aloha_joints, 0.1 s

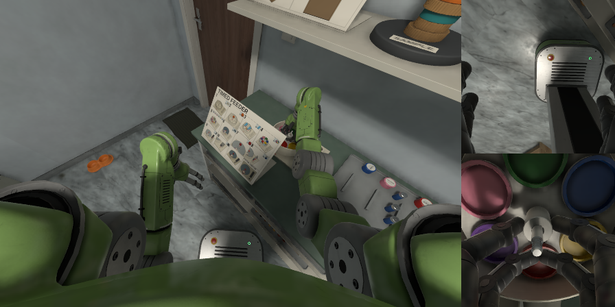R joints 9 34 29 38 135 127 -100, 639 -281 70, -1 1 -100, -69 -72 0, 24, tips 18 -20 147, 18 20 147, -18 7 143, -18 -6 143. L joints 3 -64 90 91 110 159 -163, 324 212 129, 0 0 -100, 0 -100 0, 126, tips 18 74 147, 18 -74 147, -18 -74 147, -18 74 147. Torso joints 699. Base. Camera 101 4 731, 53 3 -85, 6 -100 0
[0.060, -1.114, 1.566, 1.588, 1.919, 2.782, -2.853, 1.00, 0.018, 0.074, 0.147, 0.018, -0.074, 0.147, -0.018, -0.074, 0.147, -0.018, 0.074, 0.147, 0.150, 0.588, 0.502, 0.671, 2.365, 2.208, -1.737, 0.19, 0.018, -0.020, 0.147, 0.018, 0.020, 0.147, -0.018, 0.007, 0.143, -0.018, -0.006, 0.143, 0.699, 0.000, 0.000, 0.000]

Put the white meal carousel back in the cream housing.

[0.059, -1.114, 1.566, 1.587, 1.918, 2.782, -2.853, 1.00, 0.018, 0.074, 0.147, 0.018, -0.074, 0.147, -0.018, -0.074, 0.147, -0.018, 0.074, 0.147, 0.151, 0.589, 0.499, 0.669, 2.367, 2.206, -1.735, 0.20, 0.018, -0.021, 0.146, 0.018, 0.021, 0.147, -0.018, 0.009, 0.142, -0.018, -0.008, 0.142, 0.699, 0.000, 0.000, 0.000]
